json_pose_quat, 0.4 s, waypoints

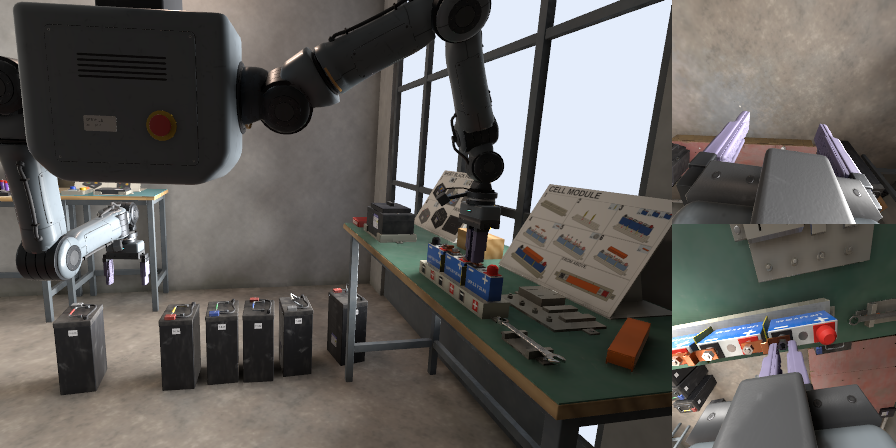R 120 -684 937, 0 0 -100, -99 -15 0, 14. L 454 259 751, 0 0 -100, 0 -100 0, 94. Base. Camera -770 -295 1175, 98 -7 -19, -6 -100 3
{"right": {"position": [0.120, -0.684, 0.937], "rotation": [0.000, -0.757, 0.654, 0.002], "gripper": 0.014}, "left": {"position": [0.454, 0.259, 0.751], "rotation": [0.000, -1.000, 0.000, 0.000], "gripper": 0.094}, "base": [0.000, 0.000, 0.000]}

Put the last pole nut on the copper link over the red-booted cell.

{"right": {"position": [0.120, -0.685, 0.939], "rotation": [-0.003, -0.757, 0.654, -0.001], "gripper": 0.024}}
